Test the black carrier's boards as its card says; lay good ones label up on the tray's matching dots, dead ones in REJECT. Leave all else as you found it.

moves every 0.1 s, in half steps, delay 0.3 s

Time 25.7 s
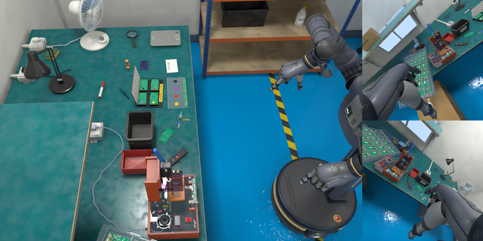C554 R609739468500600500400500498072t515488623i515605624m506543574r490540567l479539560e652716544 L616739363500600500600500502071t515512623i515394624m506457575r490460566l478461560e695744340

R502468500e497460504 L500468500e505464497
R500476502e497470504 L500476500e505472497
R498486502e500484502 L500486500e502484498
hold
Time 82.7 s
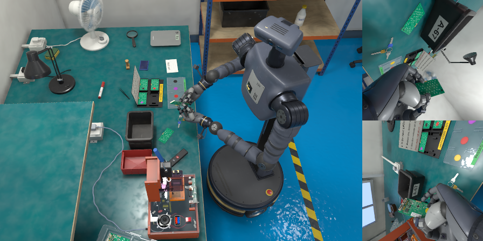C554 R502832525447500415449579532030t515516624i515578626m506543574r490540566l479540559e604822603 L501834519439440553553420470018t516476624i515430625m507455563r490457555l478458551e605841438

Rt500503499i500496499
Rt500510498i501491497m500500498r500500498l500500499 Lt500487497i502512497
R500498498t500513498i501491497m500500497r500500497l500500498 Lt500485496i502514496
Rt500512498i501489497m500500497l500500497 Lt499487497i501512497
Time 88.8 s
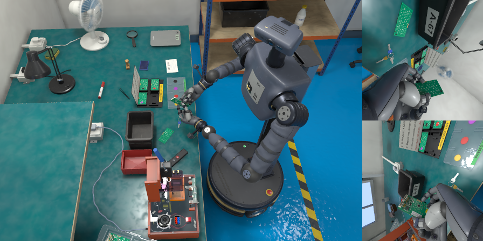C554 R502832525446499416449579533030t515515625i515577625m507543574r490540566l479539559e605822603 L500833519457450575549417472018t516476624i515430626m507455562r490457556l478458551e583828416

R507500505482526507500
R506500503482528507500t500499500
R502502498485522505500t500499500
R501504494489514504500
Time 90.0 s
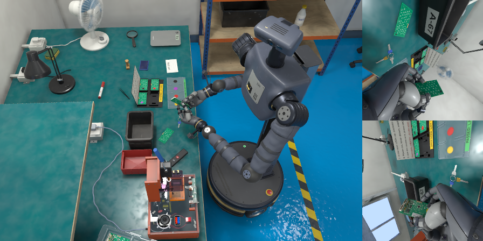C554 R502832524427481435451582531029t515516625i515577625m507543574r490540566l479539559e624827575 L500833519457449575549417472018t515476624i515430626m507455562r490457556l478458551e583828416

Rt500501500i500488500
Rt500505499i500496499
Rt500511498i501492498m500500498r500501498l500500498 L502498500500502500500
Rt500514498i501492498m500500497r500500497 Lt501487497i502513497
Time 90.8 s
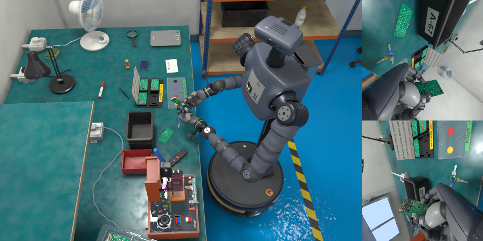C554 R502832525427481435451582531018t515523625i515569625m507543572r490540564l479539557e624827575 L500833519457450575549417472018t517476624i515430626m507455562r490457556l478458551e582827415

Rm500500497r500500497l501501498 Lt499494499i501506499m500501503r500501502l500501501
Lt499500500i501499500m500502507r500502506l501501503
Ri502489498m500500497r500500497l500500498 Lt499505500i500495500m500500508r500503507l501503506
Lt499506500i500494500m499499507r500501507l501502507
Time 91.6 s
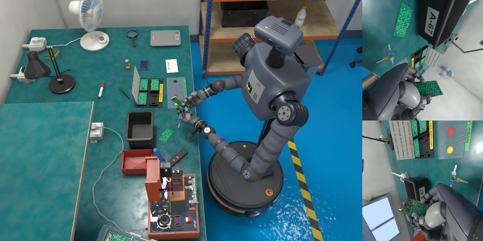C554 R502832525427481435451582531018t515524624i516570625m507543565r490540558l479540552e624827575 L500833519458450575549417472026t516481624i515425625m506456572r490460564l479461558e582827415

Lt500498500
hold
Rm500501500r500502499
hold
L500500498
L496502487
R502500502 L491504474
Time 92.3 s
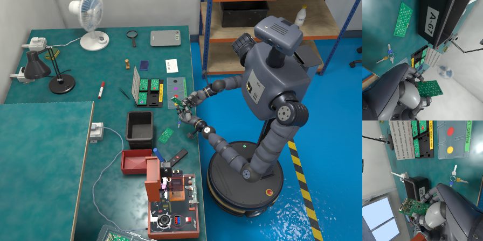C554 R502832525427481435451582531019t515524624i516570625m507545563r490543556l478542551e624827575 L500833519458450575549417472027t515483624i515424625m506457574r490459566l479461559e582827415

R506498513e505490517 L486506455495500505500
R509496528502502500500e508484530 L487506440490502510500
R510504541509502496500 L494506438484502517500
R507514546520502490500 L501502443479504523500
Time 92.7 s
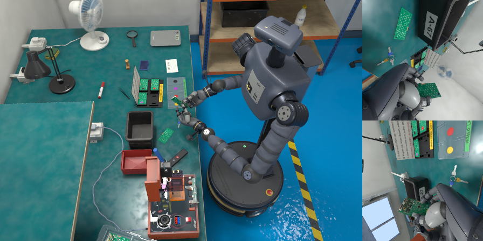C554 R503832526427481435451582531019t515524624i516570625m507545563r490543556l478542551e625826576 L499833514458450576550417473027t515483624i515424625m506457574r490459566l479461559e584827413

R502524543529504485500 L507502451477506526500
R496528534534506484500 L507500451475504526500
R493530527534506482500 L509502453475504526500
R491532527534504482500 L507500452476504528500
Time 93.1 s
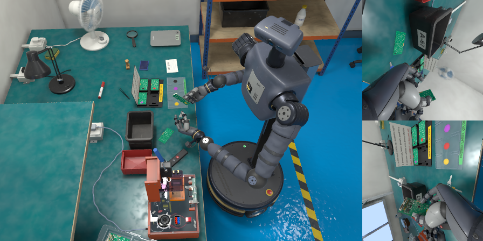C554 R504835535425495434457580542019t515524624i516570625m507545563r490543556l478542551e625823582 L499834502468456584561423483027t515483624i515424625m506457574r490459566l479461559e588824405

R491532527534504482500e474518499 L509500453476506528500
R493532527534504482500e465516514 L509500453475504526500
R493532525536506482500e457514522 L509498455475504526500
R491532525536506482500e457518512 L509500455476504528500
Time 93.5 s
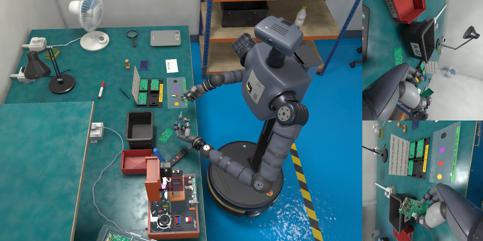C554 R502843541424520439469571563019t515524624i516570625m507545563r490543556l478542551e621826582 L501835492478467592575434494027t515483624i515424625m506457574r490459566l479461559e593822400

R489532524534504482500 L509500453476506528500
R491532525534504482500 L509500453475506526500
R491532525534504482500 L509498453475504526500
R491534525534504482500 L511498455477504526500
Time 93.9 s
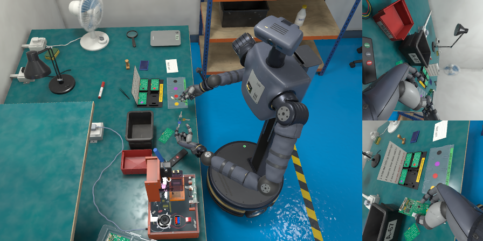C554 R501851547426545450480556580019t515524624i516570625m507545563r490543556l478542551e613830584 L503836482487481597587450502027t515483624i515424625m506457574r490459566l479461559e599821396

R489534524536504484500 L511500455476504528500
R490534522536506484500e460518486 L510498457476504528500
R490534522534506482500t501512498i501488497 L510498457477504524500
R490534522534504482500t501511498i501489497 L510498461477504522500
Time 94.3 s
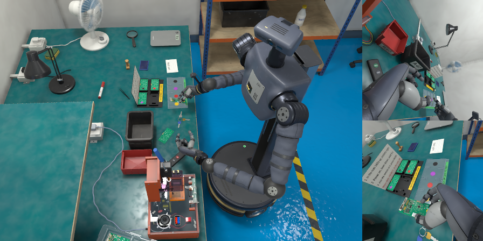C554 R499859553432565466488536593019t515524624i516570625m507545563r490543556l478542551e605834581 L505836472492497600595469506027t515483624i515424625m506457574r490459566l479461559e604820393

R490534522534504484500 L508500471484504517500
R492530521531504486500 L503498482489502512500
R493524515523504488500 L502498492
R496516509514502490500 L500500498
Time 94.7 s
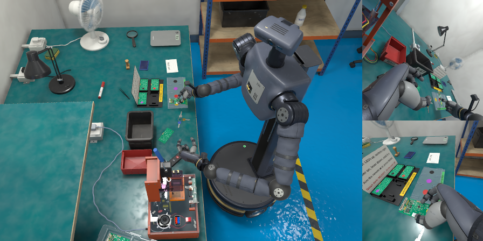C554 R497867559440579487494512599019t515524624i515569625m507545563r490543556l478542551e597837578 L507836464494512599599486507027t515483624i515424625m506457574r490459566l479461559e609819391

R497506504507502495500
hold
R500500500
hold
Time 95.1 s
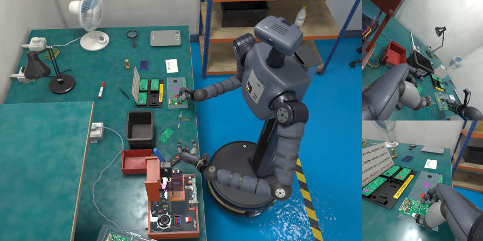C554 R496871561445584498497500600019t515524624i515570625m507545563r490543556l478542551e593838576 L507836463494514599599489507027t515483624i515424625m506457574r490459566l479461559e609819391

hold
R501510504500498500500
R501518506e501496515
R501522504502498500500
R502520502
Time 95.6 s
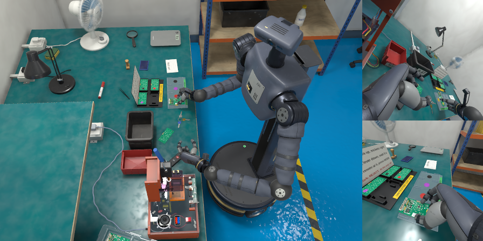C554 R496871562445584498497500600019t515524624i515570625m507545563r490543556l478542551e593838577 L507836463494513599599489507027t515483624i515424625m506457574r490459566l479461559e609819391

R502516500
R500514498
hold
R500502500
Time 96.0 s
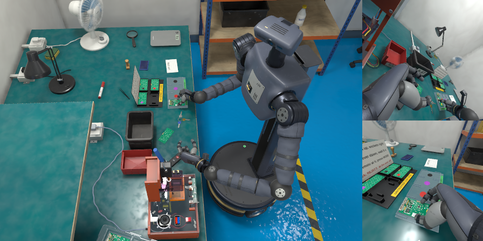C554 R496876562445583498496499600019t515524624i515570625m507545563r490543556l478542551e593838578 L507836463494513599599489507027t515483624i515424625m506457574r490459566l479461559e609819391

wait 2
Rt501510498i501491498r500500501
Rt501504499i501496499m500499505r500499502l500499501
Rt500498500i500502500m500498508r500498505l501498505
Rt500496500i500505500m499500506r500498509l501498508
Rt500495500i499505500m499500506r500498507
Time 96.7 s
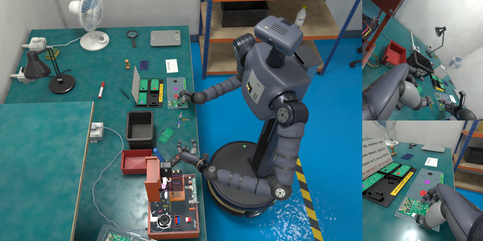C554 R496877562445584498496499600019t515524624i515570625m507545563r490543556l478541551e593838578 L507836463494513599599489507027t515483624i515424625m506457574r490459566l479461559e609819391

Rt500497500m500500504r500499505
Rm500500502
Rm500500502
R500496500m500500501
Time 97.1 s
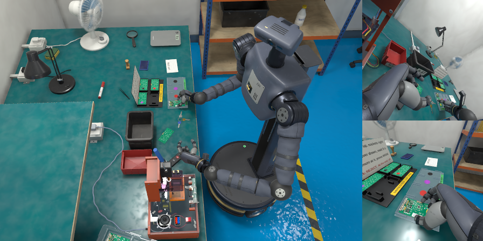C554 R496877562445584498496499600024t515520624i515574625m506544572r490540565l479539559e593838578 L507836463494513599599489507027t515483624i515424625m506457574r490459566l479461559e609819391

R500488500
R500476500i500499500
R500462500
R500460500
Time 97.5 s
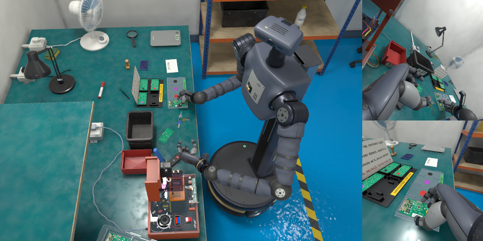C554 R496876562445584498496499600025t515519624i515575625m506543574r490540566l479539559e593838578 L507836463494513599599489507027t515483624i515424625m506457574r490459566l479461559e609819391

R500468500
R500482500
R500492500
hold
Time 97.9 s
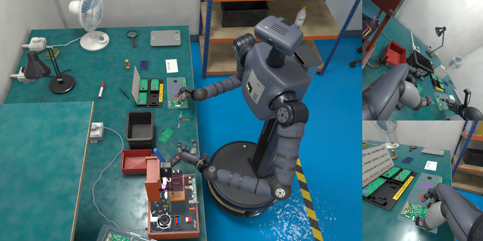C554 R496868562445584498496499600025t515519624i515574625m506543574r490540566l479539559e593838578 L507836463494513599599489507027t515483624i515424625m506457574r490459566l479461559e609819391

hold
hold
R497500506502496500500t500508500i500492500e495496515
R494500511506492501500t500512500i500489500
R488498518514484503500t500511500i501488500
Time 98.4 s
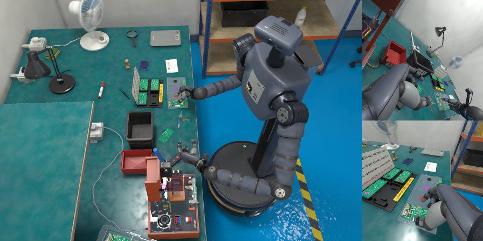C554 R496867562445584498496499600025t515519624i515574625m506543574r490540566l479539559e593838577 L507836463494513599599489507027t515483624i515424625m506457574r490459566l479461559e609819391

R485498524520478504500t500501500i500497500
R484496530523476506500t501509497i502490497m500500498r500500498l500500499
R484496531523474506500t500503500i500497500m500500501r499500500l500500501
R482498531523472506500t500502501m500500501l500500501
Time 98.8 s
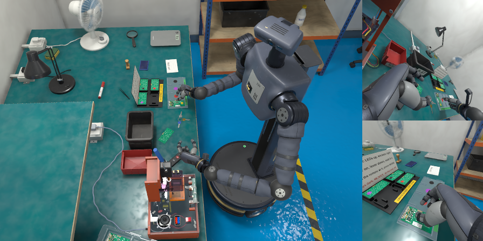C554 R494867566444583500485490598008t515530624i515563625m506543574r490540566l479539559e592836585 L507836463494513599599489507027t515483624i515424625m506457574r490459566l479461559e609819391

R481498533523472506500t499499501m500500501r500500501l500500501e494468562
R481498533523474506500t500507498i501492498m500500499r500500499l500500499e493466560
R481496533525474507500t500501500i500501500m499500500r501500500l501500500e491464555
R482496531525472507500i500502501l501500500
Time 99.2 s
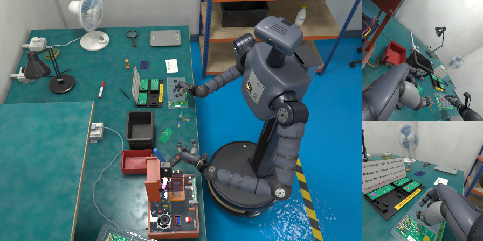C554 R490866573440580503467472590004t515533624i516560625m506543574r490540566l479539560e592830597 L507836463494513599599489507027t515483624i515424625m506457574r490459566l479461559e609819391

R483498533524472505500r500500501
R483496533523474506500
R481498533523474506500m501500500
R481498533523474506500
